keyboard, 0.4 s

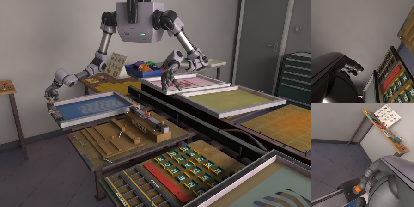R -731 610 1614, 0 100 0, -93 0 36, 7, tips 15 30 108, 22 62 110, 5 44 74, -11 40 66, -27 38 59. L 88 386 1198, 29 74 -61, 71 26 65, 96, tips 15 12 123, 26 -105 124, 5 -106 125, -16 -106 122, -40 -102 103. Base. Camera 668, 0 36 93, 100 0 0

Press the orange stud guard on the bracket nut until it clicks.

R> f4
